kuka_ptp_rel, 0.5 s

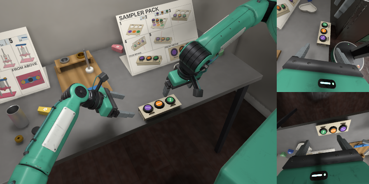R joints 105 39 -101 130 -100 88 -72, 477 -139 136, 32 -10 -94, 29 96 0, 97. L joints 75 39 -79 94 123 -63 116, 575 42 101, -23 -76 -61, -96 29 -1, 92. Torso joints 522. Camera 109 334 716, 56 -43 -71, -65 -76 -5

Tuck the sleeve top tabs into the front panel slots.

END
